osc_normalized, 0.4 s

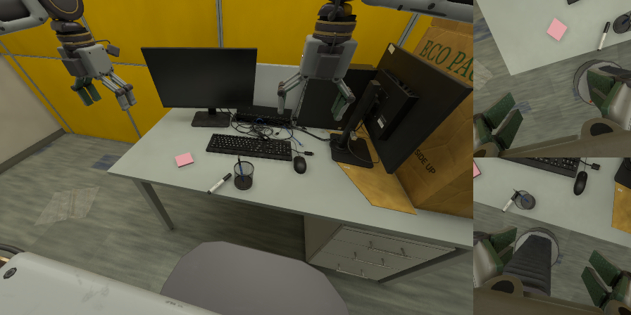R 504 -58 1141, 0 0 -100, 0 -100 0, 112. L 479 486 1109, 0 0 -100, 0 -100 0, 112. Camera 106 21 1347, 70 17 -69, 23 -97 0

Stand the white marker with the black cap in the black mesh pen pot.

[-0.003, -0.002, -0.002, 0.000, 0.000, 0.000, -1.00, -0.017, 0.005, -0.080, -0.012, -0.014, -0.015, -0.75]
